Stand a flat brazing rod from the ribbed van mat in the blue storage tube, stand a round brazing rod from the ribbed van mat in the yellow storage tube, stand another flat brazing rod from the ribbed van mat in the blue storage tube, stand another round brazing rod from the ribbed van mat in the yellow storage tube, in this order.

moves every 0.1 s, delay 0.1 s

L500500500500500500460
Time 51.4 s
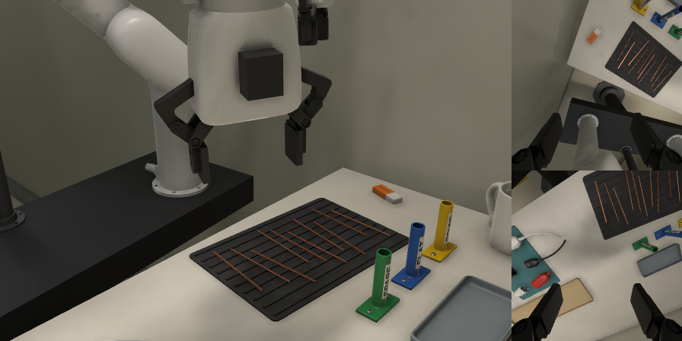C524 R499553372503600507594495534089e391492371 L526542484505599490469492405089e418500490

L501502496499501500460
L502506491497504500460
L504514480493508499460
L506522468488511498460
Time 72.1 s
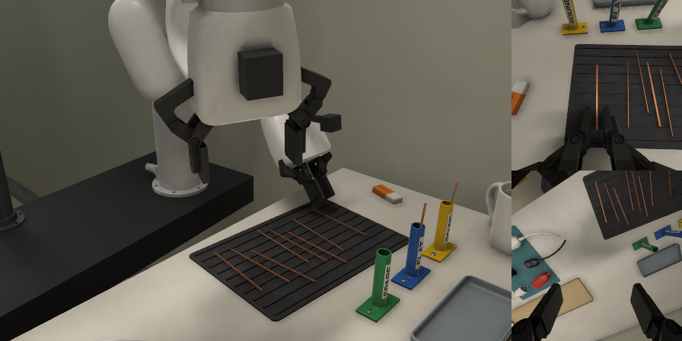C524 R499553372503600507594495534089e391492371 L528602452542578454426500433016e439488505

L500511500
L501509500
L500506500
hold
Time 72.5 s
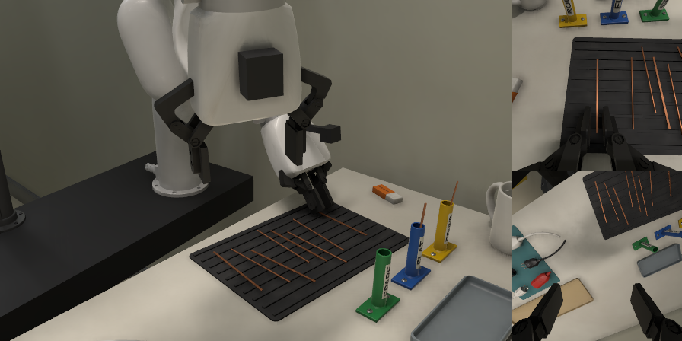C524 R499553372503600507594495534089e391492371 L528605452542578453426500433016e443487502

hold
hold
L500500500500500500484
hold
hold
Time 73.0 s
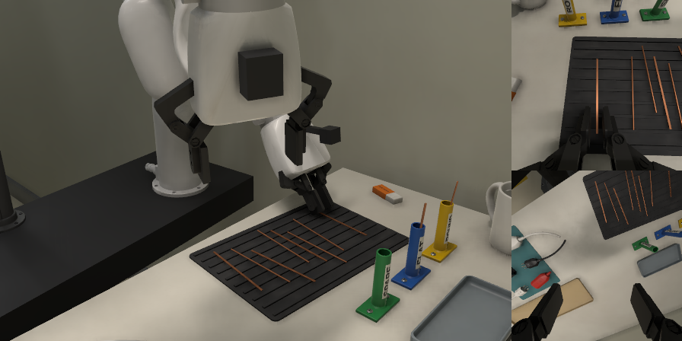C524 R499553372503600507594495534089e391492371 L528605452542578453426500433006e443487502

hold
hold
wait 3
L500494499
L501487499499499501500
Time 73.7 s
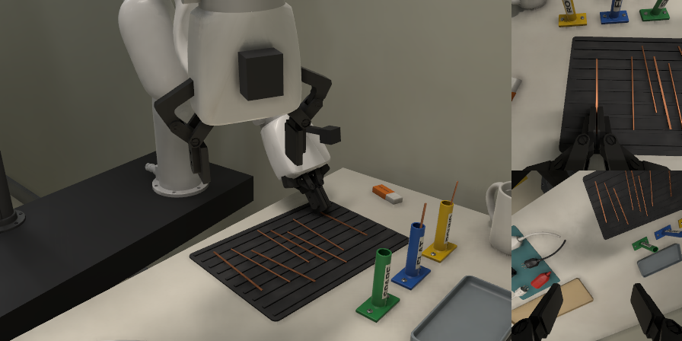C524 R499553372503600507594495534089e391492371 L528605451542578453426500433002e442487503

L504475498496494505500
L507467497491488509500
L509463494486483513500
L510466493483478517500
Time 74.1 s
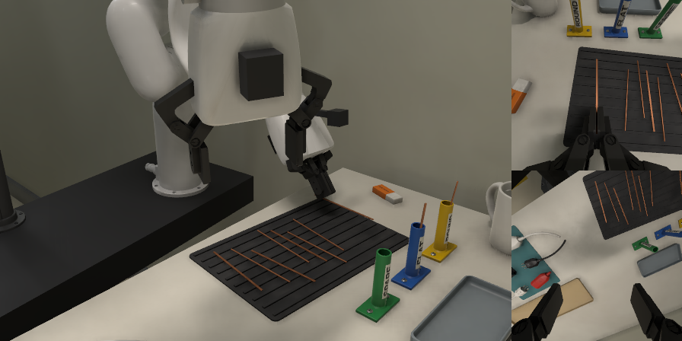C524 R499553372503600507594495534089e391492371 L530594450540578452435488425002e437488513

L512468492481475520500
L514466489478472524500
L517464487476469528500e496502503
L518464484476467533500
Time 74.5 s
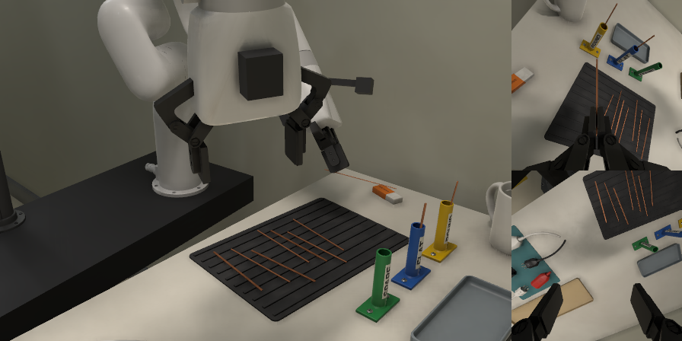C524 R499553372503600507594495534089e391492371 L535580446537574444475450417002e432489516

L518465482475466536500
L519465478476465538500
L518467476477466540500
L517469472479467542500
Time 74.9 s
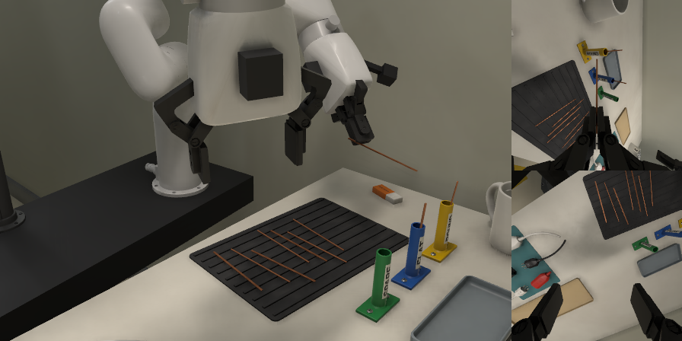C524 R499553372503600507594495534089e391492371 L543566438529570435544430444002e437488513

L517472469480467543500
L517474465482469543500
L515477463484471543500
L513483464488476536500
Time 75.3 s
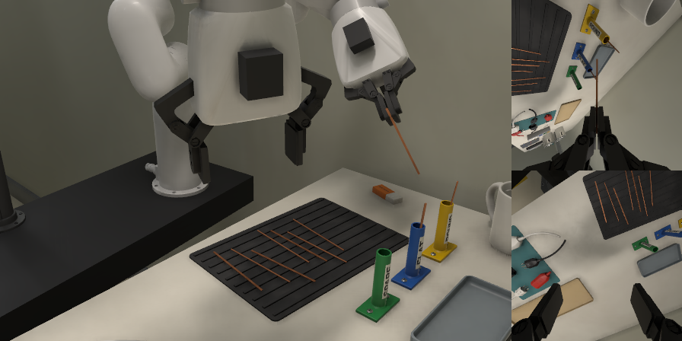C524 R499553372503600507594495534089e391492371 L550554425519565427594465493002e449486509

L510491466492483527500
L508498474495490516500
L505502483497495507500
L501501491
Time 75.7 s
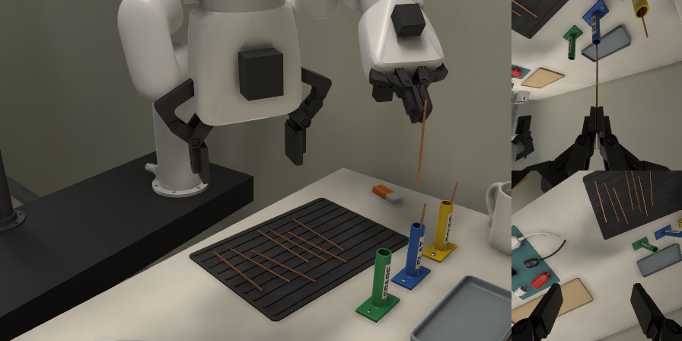C524 R499553372503600507594495534089e391492371 L555552412513563423599500517002e458485507

hold
L500500500
hold
hold
hold
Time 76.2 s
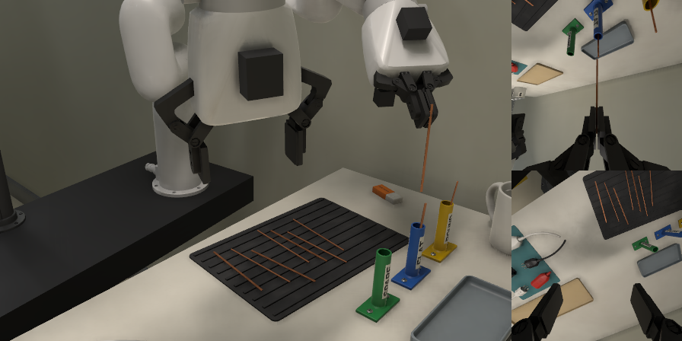C524 R499553372503600507594495534089e391492371 L555552411514562423598500517002e459485507

L501506500
L502513500
L501522500
L501525500
L500525500
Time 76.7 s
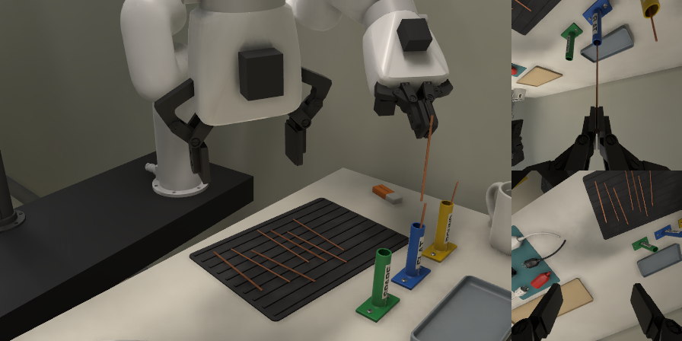C524 R499553372503600507594495534089e391492371 L555558411513562423599500517002e463486506

L500523500
L500522500
L500524500
L500526501
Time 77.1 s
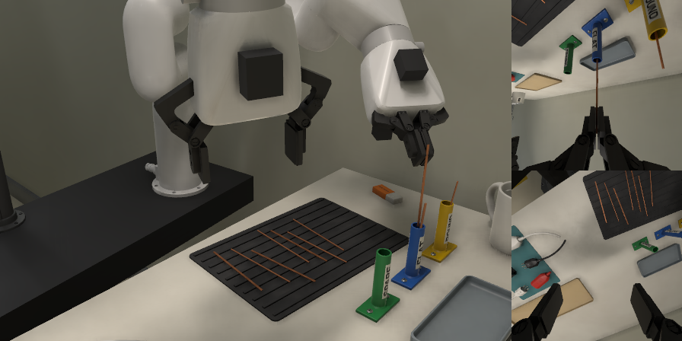C524 R499553372503600507594495534089e391492371 L555568411514562423599500517002e468486505

L500527500
L500527500
L500525500
L500520501
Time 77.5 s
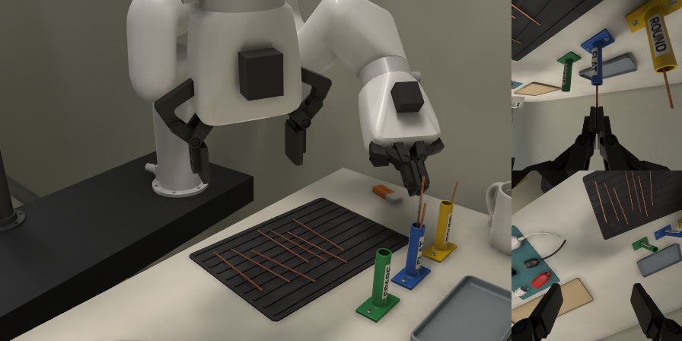C524 R499553372503600507594495534089e391492371 L555580411514562423599500517002e474488503

L500515500
L500508500501499500500
L500503500
hold
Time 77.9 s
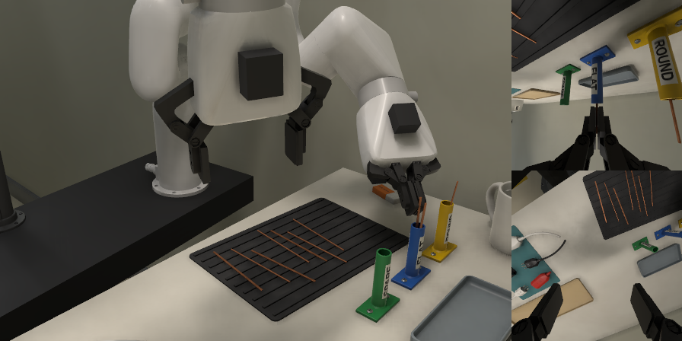C524 R499553372503600507594495534089e391492371 L555584411514563424598500518002e476488502

hold
hold
L500500500500501500510
hold
hold
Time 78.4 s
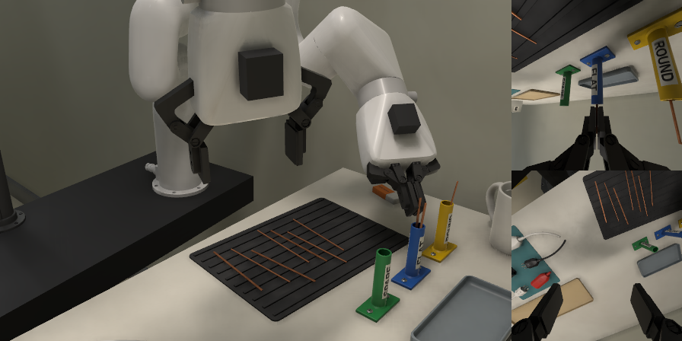C524 R499553372503600507594495534089e391492371 L555584411513563424599500517015e476488502

hold
hold
hold
L499498504
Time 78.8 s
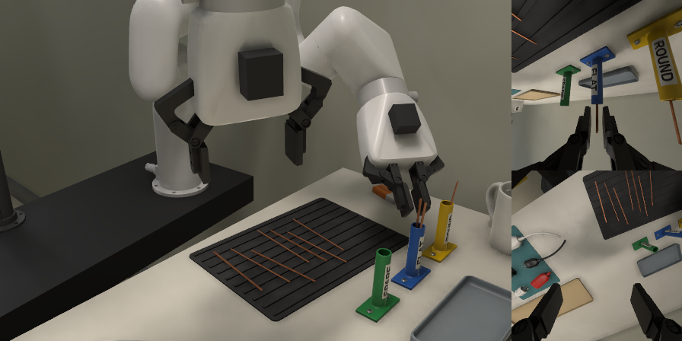C524 R499553372503600507594495534089e391492371 L555584411513563424599500517016e476488502

L498495508500501499500
L495491516502504494500
L490491523504509487500
L484492528508517475500
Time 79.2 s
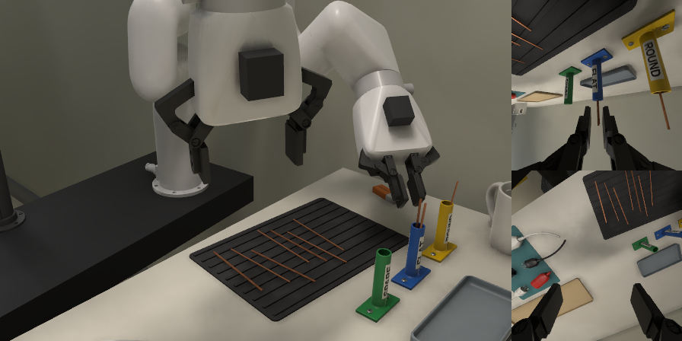C524 R499553372503600507594495534089e391492371 L553581417515564424599490511016e469487504

L482496529511525465500
L479499527514530459500
L479502525516532458500
L476504522518533458500e461502505
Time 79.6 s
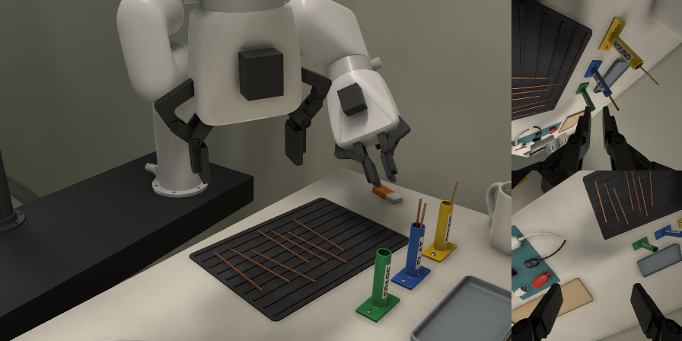C524 R499553372503600507594495534089e391492371 L544580429522568430575443468016e454485508

L476506521520534459500
L474509518521535461500
L474511517522536462500
L473514514522537464500
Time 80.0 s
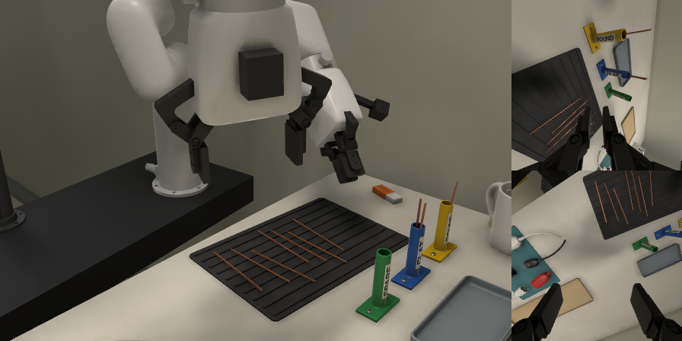C524 R499553372503600507594495534089e391492371 L532584437530574439499437423016e439487511

L473517513523537466500
L474521511524537467500
L475523509524537469500e490504499
L480525506521532474500e496501491
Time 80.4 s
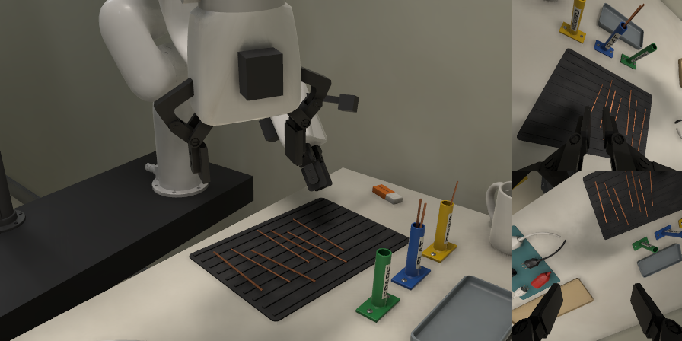C524 R499553372503600507594495534089e391492371 L522592441535577447442474423016e432489513

L486523504517526480500
L491519502511517488500
L495512501506508495500
hold
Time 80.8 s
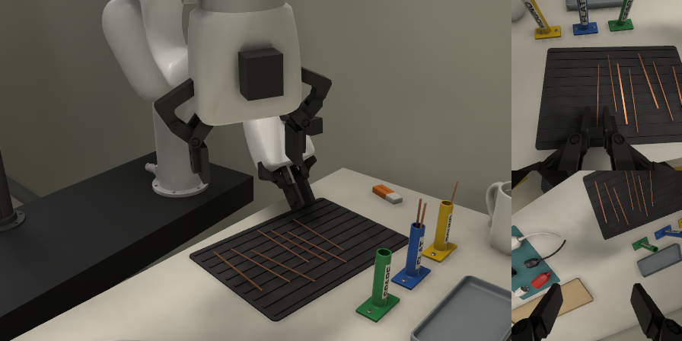C524 R499553372503600507594495534089e391492371 L518599443537579451421499439016e432490508

L500502499501501500500
hold
L500500500500500500500
hold
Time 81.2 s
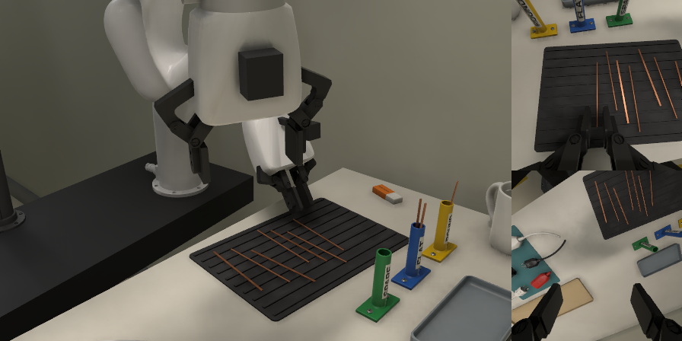C524 R499553372503600507594495534089e391492371 L518600442537579451420500440016e433489507

L500500500
hold
hold
L500505501
L500510501
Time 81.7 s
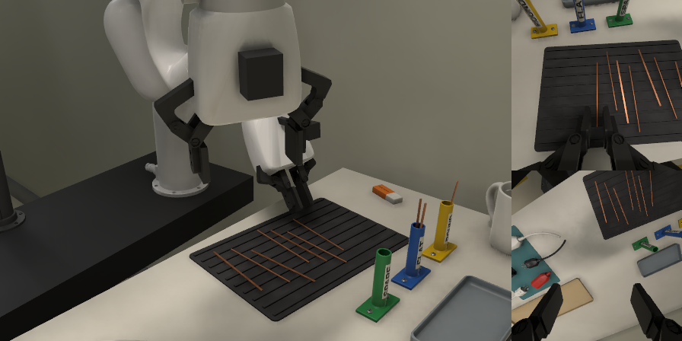C524 R499553372503600507594495534089e391492371 L518601443537579452420500440016e433489506

L500512501
L500511500
L500509500
L499506500
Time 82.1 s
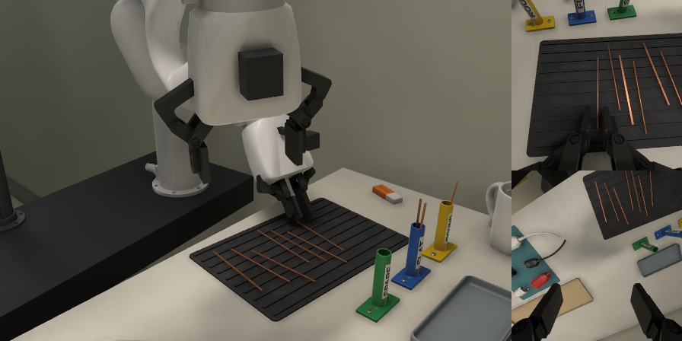C524 R499553372503600507594495534089e391492371 L518605443537579451420500440016e435489501

hold
hold
hold
L500500500500500500492
L500500500500500500484
